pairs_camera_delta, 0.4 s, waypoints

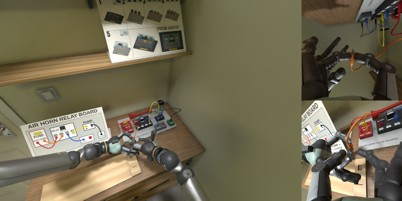R -73 224 688, -65 -11 75, 75 5 66, 24, tips 0 -21 145, 23 101 131, 0 20 147, -23 102 129. L -103 231 724, 83 -8 55, -42 -75 52, 4, tips 0 13 128, 23 -78 145, 0 -8 130, -23 -78 145. Base. Camera 791, 0 -77 -64

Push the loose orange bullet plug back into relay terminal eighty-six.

R: position x=-21 y=-6 z=+16 rotation rx=+4.5 ry=+7.2 rz=-4.7 grip=+1 thumb thumb_x=+0 thumb_y=-1 thumb_z=+0 index index_x=+0 index_y=+3 index_z=-3 middle middle_x=+0 middle_y=+0 middle_z=+0 ring ring_x=+0 ring_y=+1 ring_z=-1 | L: position x=+0 y=+0 z=+0 grip=-4 thumb thumb_x=+0 thumb_y=-4 thumb_z=-2 index index_x=+0 index_y=+0 index_z=+0 middle middle_x=+0 middle_y=+5 middle_z=-3 ring ring_x=+0 ring_y=-1 ring_z=+0 | base forward=+0 left=+0 turn_left=+0.0
